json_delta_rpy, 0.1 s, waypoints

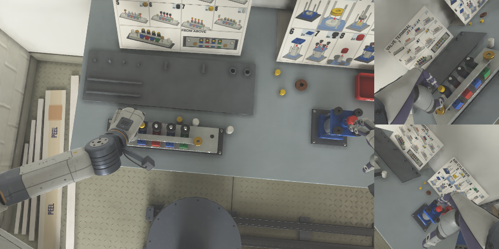R 439 -373 233, 0 0 -100, 95 30 0, 96, tips 15 -12 123, 21 106 124, 4 106 125, -13 107 122, -28 104 102. L 452 229 136, 0 0 -100, -97 26 0, 16, tips 15 -25 124, 15 -69 125, 7 -43 71, -10 -41 64, -22 -40 57. Camera 325 86 1078, 16 0 -99, 9 -100 1

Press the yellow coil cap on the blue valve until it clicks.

{"right": {"position": {"x": 0.1, "y": -0.1, "z": -0.1}, "rotation": {"roll": -0.1, "pitch": 0.1, "yaw": -0.4}, "thumb": {"thumb_x": -0.1, "thumb_y": 0.1, "thumb_z": 0.0}, "index": {"index_x": 0.0, "index_y": -0.1, "index_z": 0.0}, "middle": {"middle_x": 0.0, "middle_y": -0.1, "middle_z": 0.0}, "ring": {"ring_x": 0.0, "ring_y": -0.1, "ring_z": 0.0}, "little": {"little_x": 0.0, "little_y": -0.1, "little_z": 0.1}}, "left": {"position": {"x": -8.3, "y": 3.3, "z": -10.0}, "rotation": {"roll": 0.0, "pitch": 0.1, "yaw": 0.6}, "thumb": {"thumb_x": 0.2, "thumb_y": -0.2, "thumb_z": 0.0}, "index": {"index_x": -0.4, "index_y": -0.2, "index_z": 0.0}, "middle": {"middle_x": 0.0, "middle_y": 0.1, "middle_z": 1.4}, "ring": {"ring_x": 0.0, "ring_y": 0.2, "ring_z": 1.3}, "little": {"little_x": 1.2, "little_y": 0.4, "little_z": 2.0}}}
